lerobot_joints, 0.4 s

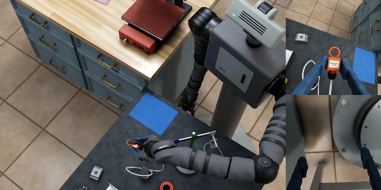R joints -17 5 -11 36 0 -13 0, 63 -254 284, 12 0 -99, -32 95 -4, 124. L joints 100 24 -101 84 -76 60 -33, 595 -57 1050, 6 -61 -79, -93 -32 17, 27. Camera 920 420 2517, -30 -38 -87, -75 66 -3
{"right_j1.pos": -17.2, "right_j2.pos": 4.6, "right_j3.pos": -11.5, "right_j4.pos": 35.5, "right_j5.pos": 0.0, "right_j6.pos": -12.6, "right_j7.pos": 0.0, "right_grip.pos": 100, "left_j1.pos": 100.3, "left_j2.pos": 24.2, "left_j3.pos": -100.7, "left_j4.pos": 84.5, "left_j5.pos": -76.4, "left_j6.pos": 59.7, "left_j7.pos": -32.5, "left_grip.pos": 21}

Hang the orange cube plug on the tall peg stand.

{"right_j1.pos": -17.2, "right_j2.pos": 4.6, "right_j3.pos": -11.5, "right_j4.pos": 35.5, "right_j5.pos": 0.0, "right_j6.pos": -12.6, "right_j7.pos": 0.0, "right_grip.pos": 100, "left_j1.pos": 86.7, "left_j2.pos": 32.9, "left_j3.pos": -87.5, "left_j4.pos": 80.0, "left_j5.pos": -61.1, "left_j6.pos": 66.6, "left_j7.pos": -63.0, "left_grip.pos": 0}
